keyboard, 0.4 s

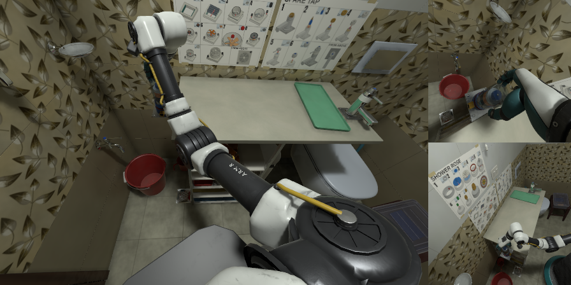R -185 345 546, 1 100 0, -71 0 70, 66, tips 15 6 124, 24 87 126, 6 87 125, -10 40 65, -22 39 59. Base. Head -34 45. Camera 474, 6 78 62, 100 -8 0

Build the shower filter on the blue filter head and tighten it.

> w1 q41 x10 thumb 0 6 0 index 0 -5 0 middle 0 -5 0 little 0 0 1
